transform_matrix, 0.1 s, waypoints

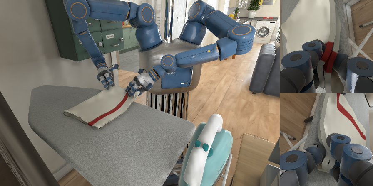R 191 -381 919, 82 29 -49, 57 -36 74, 0, tips 0 -10 117, 15 9 120, -15 10 120. L 297 -272 920, 1 -82 -57, -43 51 -74, 0, tips 0 12 117, 15 -10 120, -15 -10 121. Camera 958 -319 1254, -88 11 -46, 15 99 -4
right matrix: -0.042 0.565 0.824 0.191 0.888 -0.356 0.290 -0.381 0.457 0.744 -0.487 0.919; gripper: 0.000; thumb: 0.000 -0.010 0.117; index: 0.015 0.009 0.120; middle: -0.015 0.010 0.120
left matrix: -0.903 -0.430 0.006 0.297 -0.250 0.513 -0.821 -0.272 0.350 -0.743 -0.570 0.920; gripper: 0.000; thumb: 0.000 0.012 0.117; index: 0.015 -0.010 0.120; middle: -0.015 -0.010 0.121

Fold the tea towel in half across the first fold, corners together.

right matrix: -0.032 0.574 0.818 0.196 0.886 -0.363 0.289 -0.386 0.463 0.734 -0.497 0.943; thumb: 0.000 0.005 0.106; index: 0.015 -0.004 0.113; middle: -0.015 -0.003 0.113
left matrix: -0.896 -0.444 0.010 0.302 -0.259 0.504 -0.824 -0.277 0.360 -0.741 -0.567 0.945; thumb: 0.000 0.012 0.116; index: 0.015 -0.009 0.120; middle: -0.015 -0.007 0.119
